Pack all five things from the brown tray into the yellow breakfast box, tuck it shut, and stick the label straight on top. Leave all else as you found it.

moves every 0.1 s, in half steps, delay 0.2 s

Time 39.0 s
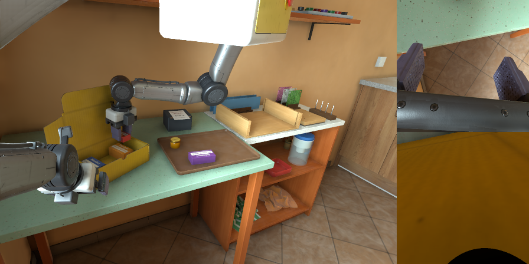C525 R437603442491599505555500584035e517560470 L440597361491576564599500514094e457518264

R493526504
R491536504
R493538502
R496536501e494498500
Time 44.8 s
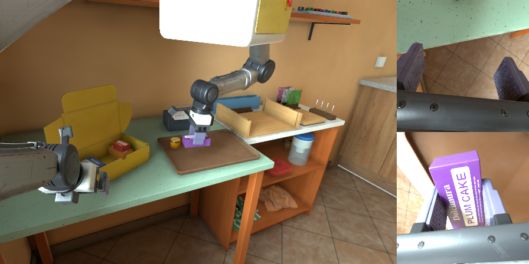C525 R502602442490599497473500596046e566543502 L440598361491576564599500514094e457518264

R362500458500542500500
R364502459500540500500
R363500456500540500500e388530416
R363500454499540502500e386518415
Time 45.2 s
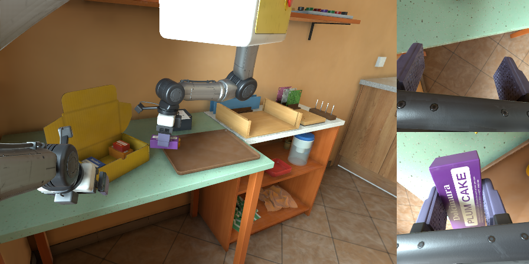C525 R473602433490600500503500600046e546558484 L440598361491576564599500514094e457518264

R363500456499540502500e386508415
R367502457499540502500
R370500458499538502500
R378500462501534502500
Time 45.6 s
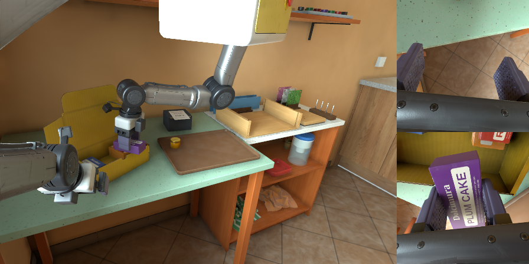C525 R442602422491600503535500594046e517562462 L440598361491576564599500514094e457518264

R402500471502528501500
R433500480500520500500
R467500491499510502500
hold
